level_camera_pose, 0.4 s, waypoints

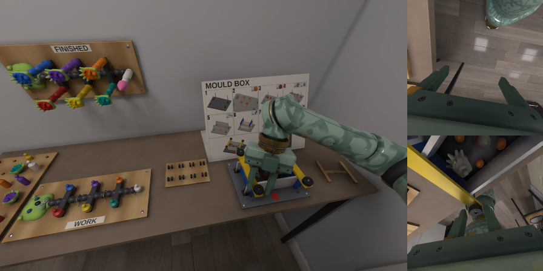R 153 390 207, -13 91 -40, 96 1 -30, 37. L -458 449 -50, 1 100 2, 11 1 -99, 110. Base. Head -14 43. Camera 484, 0 68 73, 100 0 0
R538598302487591460596501470037 L385612237501600502511501401110 B500500500 E500500

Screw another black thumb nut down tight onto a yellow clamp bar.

R538598301509598485583502556037
